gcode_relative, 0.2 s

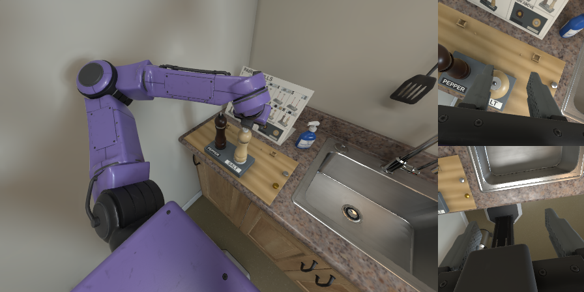R 552 -198 487, 0 0 -100, 0 -100 0, 94. L 489 224 276, 58 14 -80, 23 -97 0, 49. Base. Head 41 49. Camera 108 52 602, 50 43 -75, 66 -75 0

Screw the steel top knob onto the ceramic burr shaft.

T2 G91 G1 X11.2 Y-38.2 Z-17.1 A-1.1 B5.6 C-5.9 S48.7
